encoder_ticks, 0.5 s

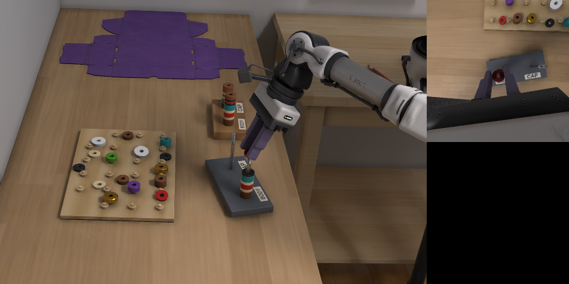R joints -97 103 71 138 90 84 -69, 599 163 132, 38 17 -91, 42 -91 0, 25. Torso joints 580. Base. Camera 570 1344 866, 7 -85 -52, -99 -12 6
948,3220,2853,3614,3074,2999,1261,25,580,0,0,2048

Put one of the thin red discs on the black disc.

951,3196,2926,3640,3147,2970,1236,39,580,0,0,2048
